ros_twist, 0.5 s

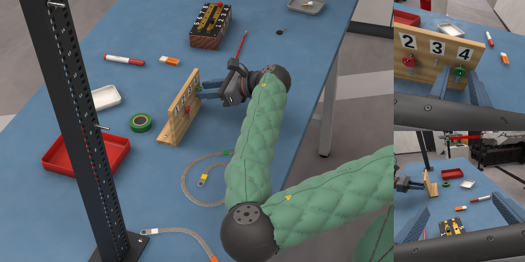R 783 -417 254, 41 88 -24, 91 -37 18, 110. L 728 12 82, 92 -17 -36, -18 -98 0, 32. Camera 411 1247 1152, 20 -70 -69, -98 -20 -8

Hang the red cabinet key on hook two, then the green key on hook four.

right_twist: {linear: {x: 0.000, y: 0.000, z: 0.000}, angular: {x: 0.00, y: 0.00, z: 0.00}}
right_gripper: {position: 0.110}
left_twist: {linear: {x: -0.108, y: 0.020, z: 0.088}, angular: {x: -0.01, y: 0.00, z: 0.00}}
left_gripper: {position: 0.070}
